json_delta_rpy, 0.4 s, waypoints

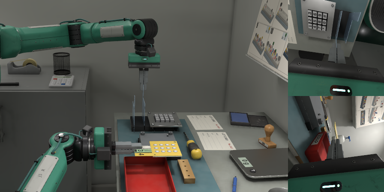R 572 -95 74, 100 0 0, 0 0 100, 0. L 618 260 147, 0 -3 -100, -100 1 0, 0. Base. Camera 485 -1105 559, 10 95 -31, 100 -9 3

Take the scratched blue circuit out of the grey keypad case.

{"right": {"position": {"x": -0.3, "y": 0.0, "z": 0.1}, "rotation": {"roll": -0.2, "pitch": 0.1, "yaw": 0.1}}, "left": {"position": {"x": -3.7, "y": -0.3, "z": -0.1}, "grip": 0.03}, "base": {"forward": 0.3, "left": -0.4, "turn_left": 0.0}}
